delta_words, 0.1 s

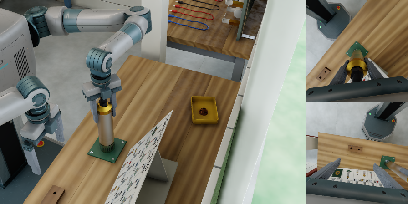R -304 952 757, 0 100 0, 35 0 94, 128. L -157 1029 1001, 0 100 0, 87 0 49, 59. Base. Camera 1221, 2 69 72, 100 -2 0

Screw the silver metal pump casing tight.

R right 0 open 1 L right 1 up 1 cw 24 close 11 B500500500
